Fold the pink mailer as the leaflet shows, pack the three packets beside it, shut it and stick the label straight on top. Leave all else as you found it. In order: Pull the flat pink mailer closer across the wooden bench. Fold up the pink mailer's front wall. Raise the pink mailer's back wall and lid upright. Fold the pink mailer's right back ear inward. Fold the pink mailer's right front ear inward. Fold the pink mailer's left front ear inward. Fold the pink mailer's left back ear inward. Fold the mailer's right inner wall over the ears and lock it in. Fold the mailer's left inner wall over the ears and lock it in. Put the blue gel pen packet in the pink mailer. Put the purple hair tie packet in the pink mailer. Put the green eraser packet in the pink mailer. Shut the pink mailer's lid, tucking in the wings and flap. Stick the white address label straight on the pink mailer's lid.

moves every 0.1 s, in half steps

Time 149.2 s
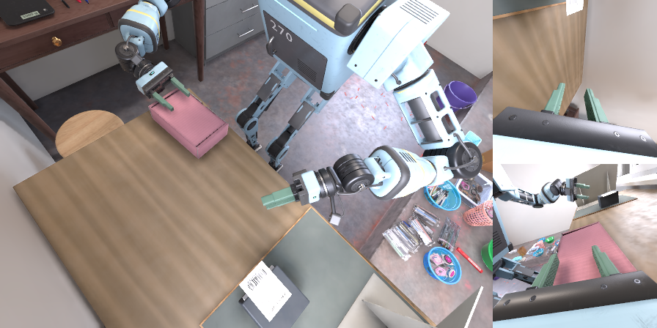C562 R467654379578517440438508422063e444630484 L531637291413538470463408490039e654623325

R500520500475502523500 L548524382491434520504
R499516497483502518500 L540528403492444521500
R498514499494500510500 L531526428492456518500
R498512499 L514516460496474511500
R498506499503502502500
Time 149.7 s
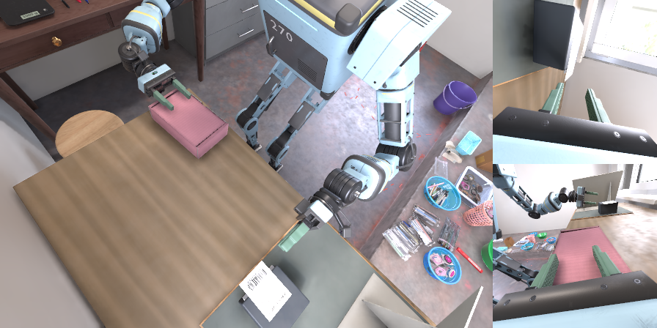C562 R467655379576516438438491422065e445631486 L540642268430521432485402485043e643652344

R498488499509502496500 L498504499500498500500
R497468498517500494494
R487462502524500510500
R477470507532500528489 L500500500
R464480514542498550500
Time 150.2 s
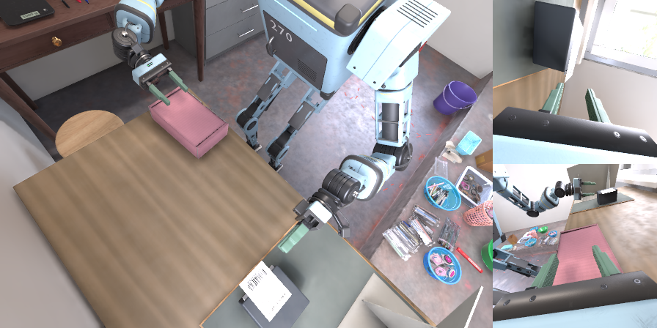C562 R464648379574533441437502422065e440622486 L540642268430521431485402485043e642653345

R455488518545498561500
R465492512528500544500e478434490
R488498505510500515500e492472498
Re499498497
R500500500500500500500
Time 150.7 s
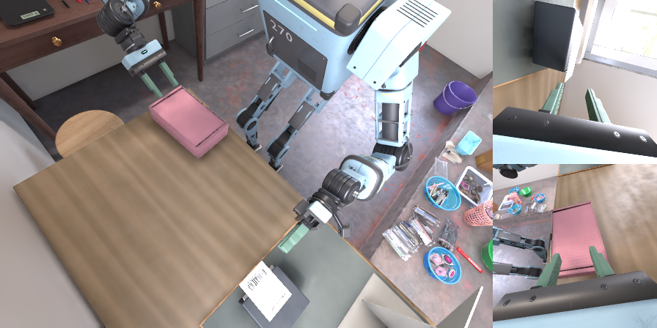C562 R458646382560565452438500422054e436609484 L540642268430521431485402485043e642653345

hold
hold
L482528487495500504493
L461552475490500508490
L454544468493500508500
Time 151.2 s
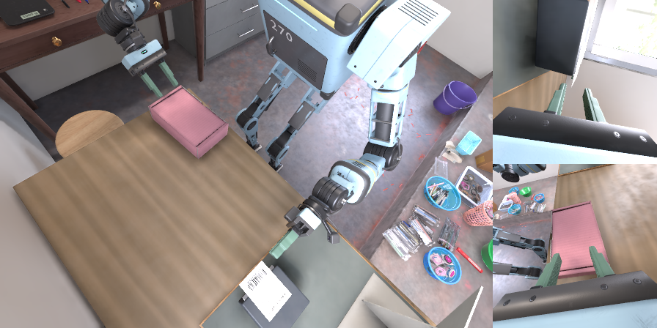C562 R458646382559565452437500422054e436609484 L535649264430515431489401489033e636657347

L456520465e456506476
L460508465
L470504468500502500485
L482502483
hold
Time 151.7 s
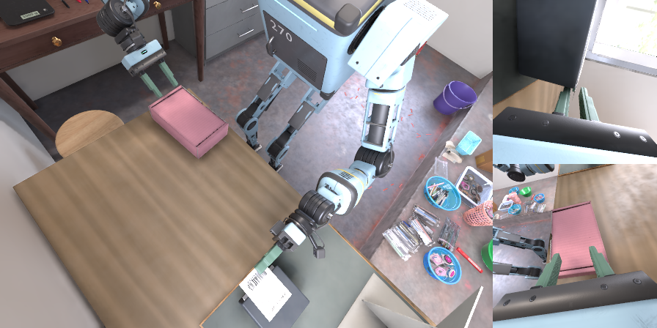C562 R458646382559565452438500422054e436609484 L527650256429514431490401490018e627657340

hold
L500500500500500500489
hold
hold
hold
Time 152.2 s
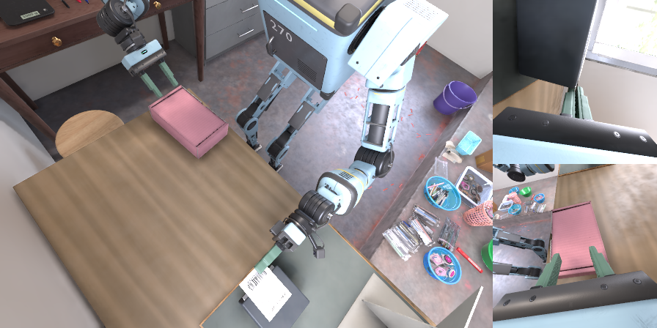C562 R458646382559565452438500422054e436609484 L527650256429514431490401490003e627657340

L500500500500500500495
hold
L500502500
L500494500
L500482500
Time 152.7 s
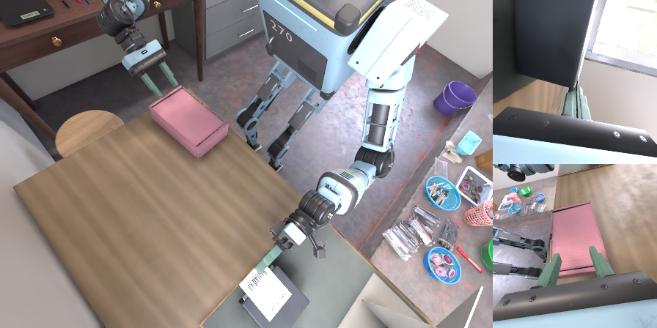C562 R458646382559565452438500422054e436609484 L527649256429514431490401490000e627656340

L504462498
L505450496
L508442491
L509444489
L505464491
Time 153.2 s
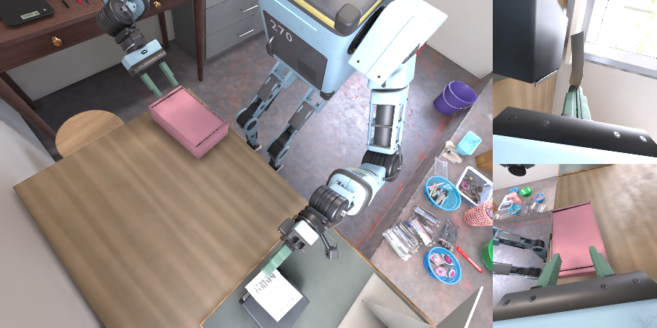C562 R458646382559565452438500422054e436609484 L529636255429514431490401490000e629652334

hold
L500500500
hold
L503500511
L513500556498512499500e547490514
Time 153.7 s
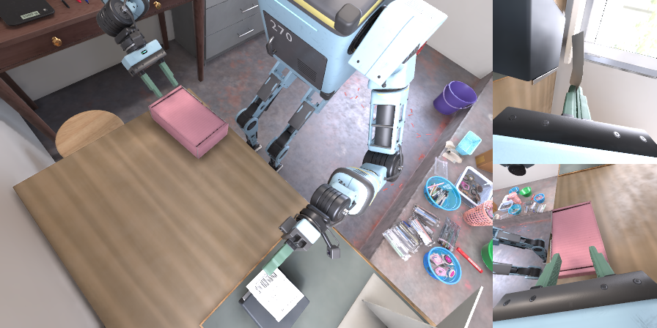C562 R458646382559565452438500422054e436609484 L529635257428514432490401490000e630652334

L525500605498524496500e592472521
L526498626499530495500e598460523
L517496630499534495500
L503498629499538495500
L496500625498538492500
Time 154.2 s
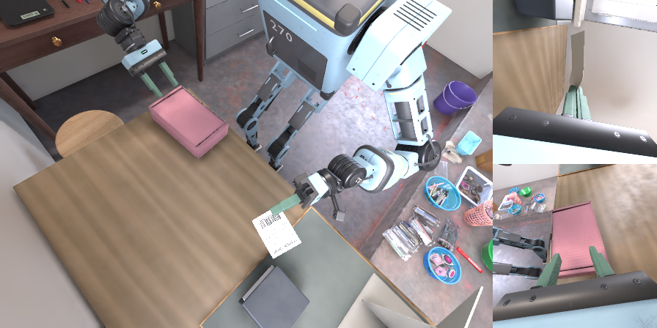C562 R458646382560565452438500422054e436609484 L533636292412518457482402497000e653641339

L487500622498540492500
L477500623498542492500
L465500628498548492500
L456500627498550492500
L452502613498548492500e457466438
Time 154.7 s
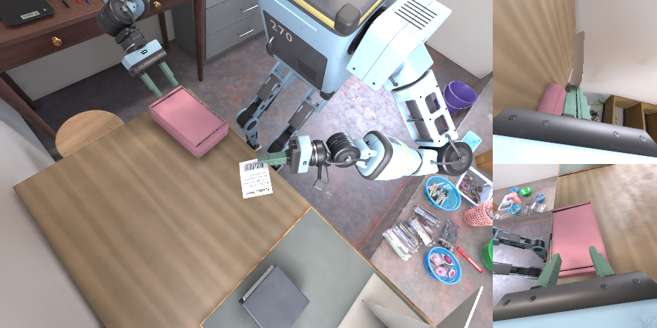C562 R458646382559565452438500422054e436609484 L525636326403525495474404508000e656626329

L449504600499544490500e443500451
L441504593499544490500e424528460
L433506586499548490500e403550471
L427506582499552490500e383564482
L414504591499558490500e355558482
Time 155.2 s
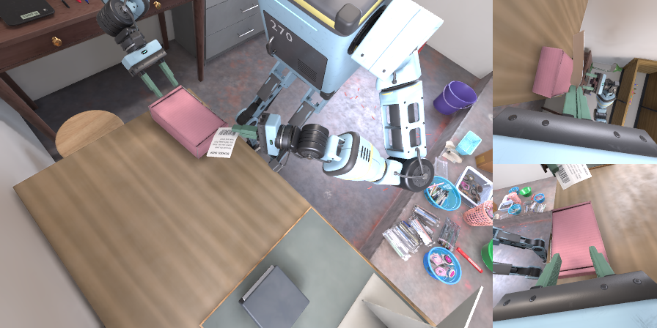C562 R458646382559565452438500422054e436609484 L507638349413534536472406521000e633636320

L408504597497558489500
R500500500 L411508594498546492500
L421514584498526496500
L432522574498510499500
L444524560
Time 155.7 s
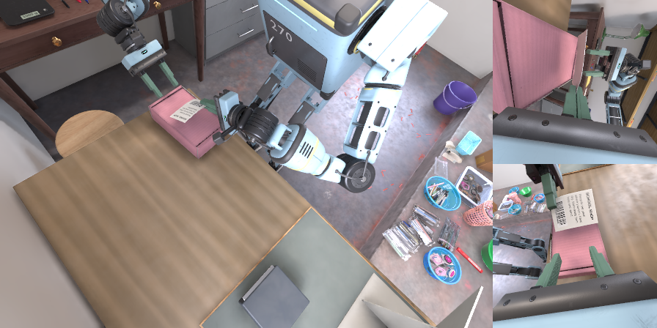C562 R458646382559565452438500422054e436609484 L485642372429539559475408531000e597645322

L469516533500500500500
L490506508
hold
hold
R503502499499500502500 L506516506490504501500
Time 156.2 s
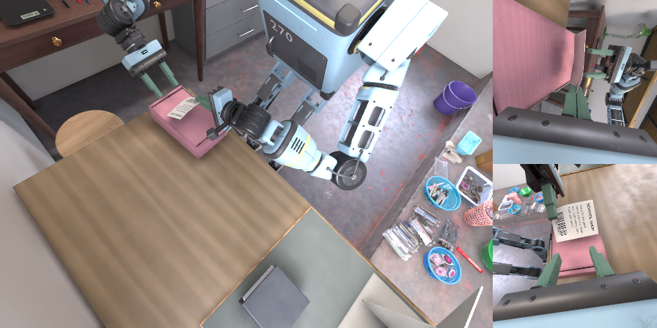C562 R458646382559565452438500422054e436609484 L483644375429539559476408532000e592647324

R504502498 L507532511483506502500
R508502493497500501500 L507534508486504501500
R512504491496500502500 L504528505
R516504488 L503522499501498494500
R519506488499500502500 L505518496504496489500
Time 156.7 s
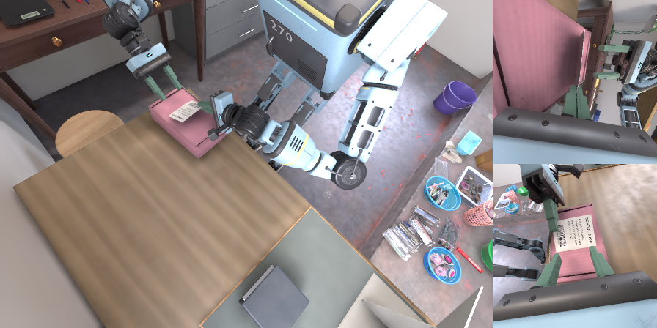C562 R462647380558565451438497422054e436610483 L484651376431545557474412539000e593648325

R522508483 L505512496503496490500
R524510479 L504508498504496493500
R532516473 L501504498
R537520468
R525514480
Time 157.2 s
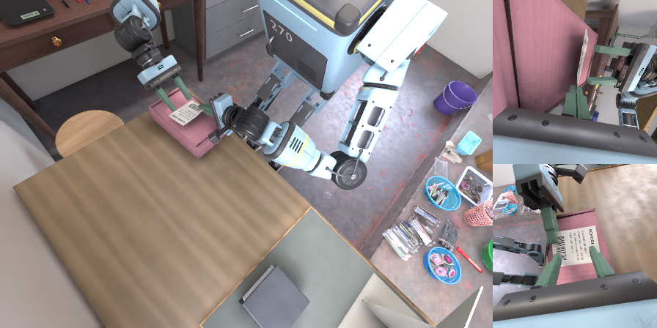C562 R470651373558565451438497422054e436612477 L485653375432547557469412536000e594648325

R508504493
hold
hold
R499516502
R499532502 L500500500500500500510
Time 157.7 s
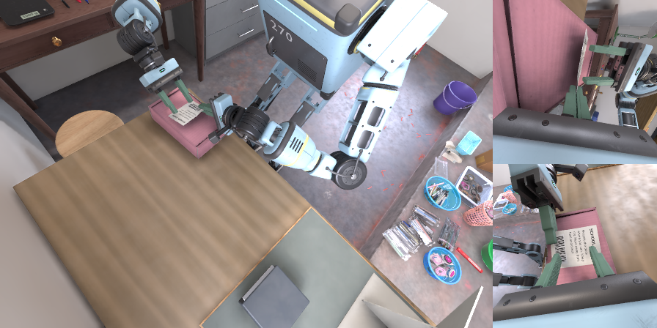C562 R470654373558565451438497422054e436613476 L485653375432547557470412536000e594648325

R499528502 L500500500500500500507
R497512501 L500500500500500500512
R499508502
hold
hold
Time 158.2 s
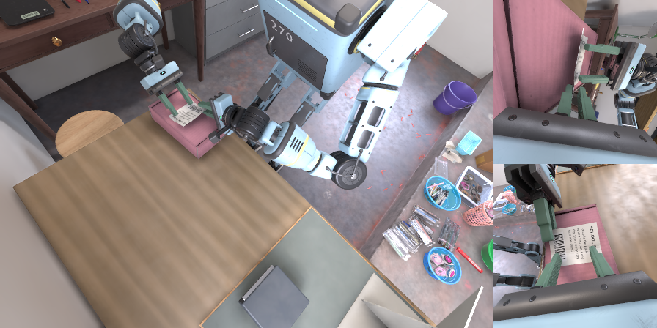C562 R470655373558564450438496422054e437615476 L485653376432547557470412536012e594648325

hold
L502498497
L507496492
R500510500 L521486480
L538476467
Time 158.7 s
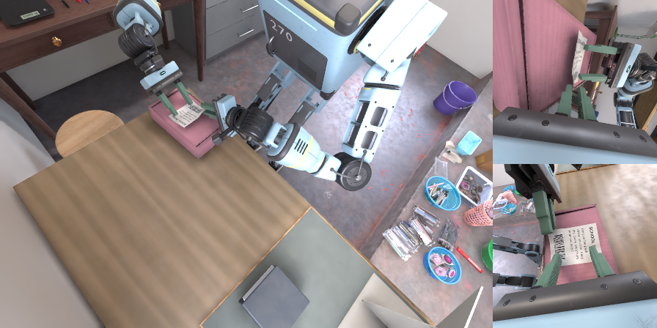C562 R470655373558564450438496422054e437615476 L487652373432547557469412536012e596647324

L547462460
R499506502 L549452457501500498509
R499494502 L545452459
R503480499502500501482 L540458463500500500521e541464473
R510478492 L539460465
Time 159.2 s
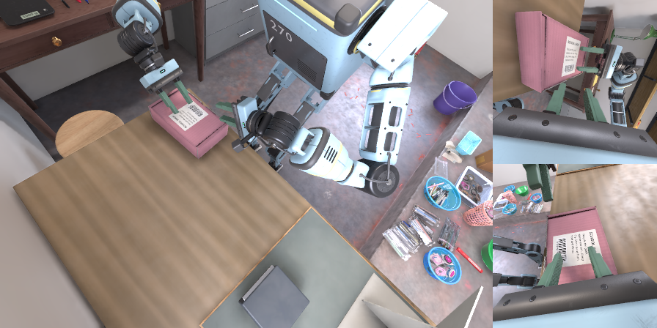C562 R470653372558565450438496422042e436614476 L501639362432547556469412536041e608639316

R517490487500500500466 L542464464500500500528
R522500483 L542472464
R521502480 L538480467502500501516
R514514487 L529488475
R505526496 L518494485
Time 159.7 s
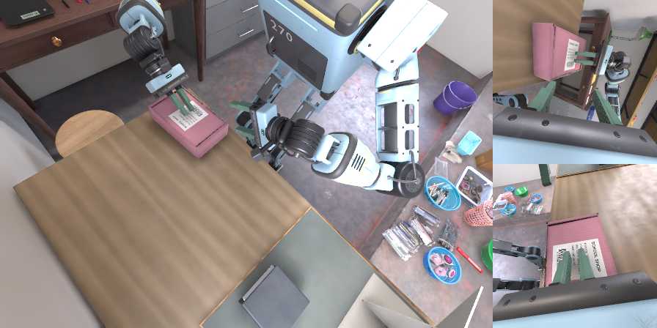C562 R475654369558565451438496422015e437615472 L511633354432547556469412536070e620632313

hold
R500498500500500500508 L501500498
R503488499e495486497
R506480494500500500530
R519484483
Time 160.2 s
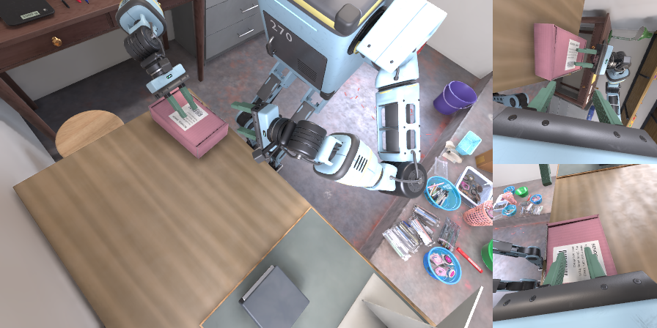C562 R476652368558565450438496422044e436614471 L512633353432547557469412536070e621631313

R530494476500500500518
R524508479
R512520491
R504522498
R500514500
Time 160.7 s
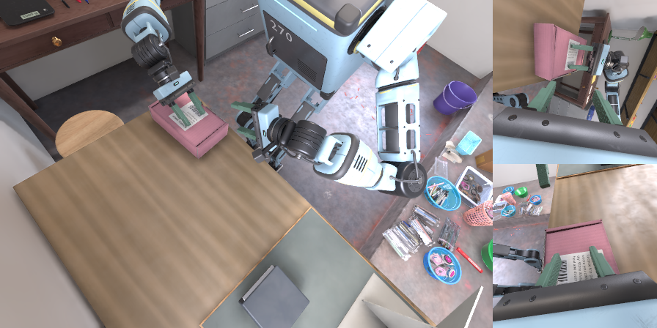C562 R480655364558564450438496422055e437616467 L511633353432547557469412536070e621631313

R500510500
hold
hold
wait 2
R493490508
R484468512502500501503
